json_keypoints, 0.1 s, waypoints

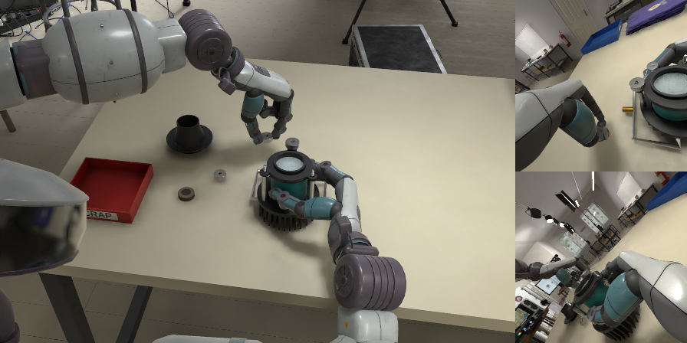R 691 -247 71, 56 81 -17, 82 -57 3, 58, tips 27 18 153, 32 97 155, 7 96 155. L 838 -191 72, -1 1 -100, -50 87 1, 6, tips 22 -39 153, 23 -77 155, 9 -54 80. Base. Camera -39 -234 746, 75 5 -66, 7 -100 0
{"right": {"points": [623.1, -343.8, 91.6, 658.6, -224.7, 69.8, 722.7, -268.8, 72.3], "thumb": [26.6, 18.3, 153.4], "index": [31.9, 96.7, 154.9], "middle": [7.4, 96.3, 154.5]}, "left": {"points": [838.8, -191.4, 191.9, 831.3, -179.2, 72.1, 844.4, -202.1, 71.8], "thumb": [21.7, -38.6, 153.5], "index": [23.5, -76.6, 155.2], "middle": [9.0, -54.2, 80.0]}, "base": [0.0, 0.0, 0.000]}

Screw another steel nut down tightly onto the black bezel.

{"right": {"points": [625.2, -343.9, 82.8, 666.0, -228.9, 60.0, 718.1, -264.6, 60.7], "thumb": [24.7, 59.0, 142.9], "index": [29.5, 68.5, 148.7], "middle": [6.7, 79.8, 150.4]}, "left": {"points": [809.8, -207.2, 253.3, 803.4, -198.3, 133.4, 814.2, -215.0, 133.2], "thumb": [22.7, -48.6, 151.1], "index": [25.4, -67.0, 152.6], "middle": [9.0, -56.2, 78.2]}, "base": [-0.1, 0.2, 0.000]}
